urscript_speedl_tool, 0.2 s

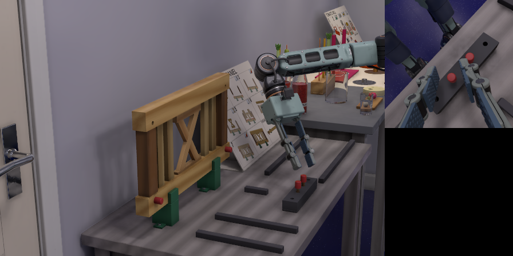R 284 557 1618, 29 79 -54, -88 0 -48, 36. Base. Camera 1419, 0 28 96, 100 2 0

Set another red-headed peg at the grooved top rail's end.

speedl(in_tool([-0.016, 0.000, 0.020, 0.00, 0.00, 0.00]), a=5)
rq_move(189)
set_base([0.000, 0.000, 0.00])
